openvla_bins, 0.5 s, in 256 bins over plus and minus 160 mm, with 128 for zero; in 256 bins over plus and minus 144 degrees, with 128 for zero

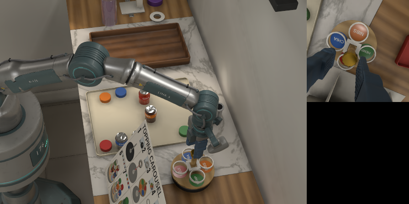R 151 177 1730, -4 66 75, 36 71 -61, 42. Base. Camera 1589, 3 -65 -76

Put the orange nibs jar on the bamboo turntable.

107 71 120 131 130 123 159 128 128 128
